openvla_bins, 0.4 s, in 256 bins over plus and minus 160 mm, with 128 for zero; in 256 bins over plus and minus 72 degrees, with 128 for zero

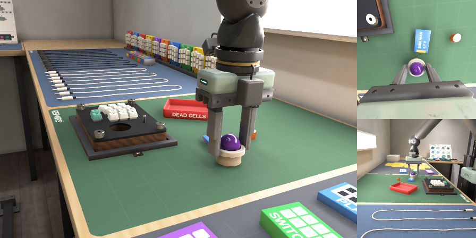R 82 41 501, -4 94 33, 89 -12 44, 49. Base. Camera 235, 3 -94 -34

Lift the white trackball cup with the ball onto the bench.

128 129 128 128 128 128 136 128 128 128
